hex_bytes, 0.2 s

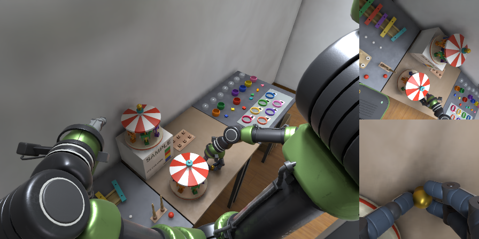R 153 910 616, -1 100 0, 100 1 5, 10, tips 0 -13 144, 12 13 147, -12 14 147. L -176 372 276, -20 81 55, 16 -52 84, 126, tips 0 75 145, 12 -74 147, -12 -74 147. Base. Camera 934, 0 70 72, 100 0 0

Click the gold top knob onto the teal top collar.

7FD80078D8077F57F2FFF8008008008007F07FE8007EE7F4800800800800800800000800800800800800800800800800800800800
